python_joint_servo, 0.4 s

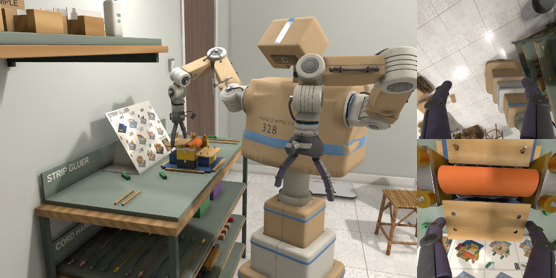R joints 50 140 -71 123 -64 20 59, 51 -591 924, 0 0 -100, 91 40 0, 126, tips 0 -82 142, 0 80 143. L joints 125 26 -106 100 -84 29 -109, 391 219 995, 0 0 -100, 0 -100 0, 126, tips 0 75 146, 0 -74 147. Torso joints 441. Base. Camera 1228 627 1354, -73 -64 -24, -66 75 -1
right.servo_j([0.873, 2.441, -1.232, 2.143, -1.114, 0.353, 1.037])
right.gripper.move(0.126)
right.move_thumb(0.000, -0.082, 0.142)
right.move_index(0.000, 0.080, 0.143)
left.servo_j([2.188, 0.461, -1.856, 1.752, -1.466, 0.504, -1.898])
left.gripper.move(0.126)
left.move_thumb(0.000, 0.075, 0.146)
left.move_index(0.000, -0.074, 0.147)
torso.move(0.441)
base.move(0.000, 0.000, 0.000)

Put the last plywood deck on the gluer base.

right.servo_j([0.881, 2.429, -1.254, 2.148, -1.104, 0.328, 1.041])
right.move_thumb(0.000, -0.076, 0.144)
right.move_index(0.000, 0.072, 0.147)
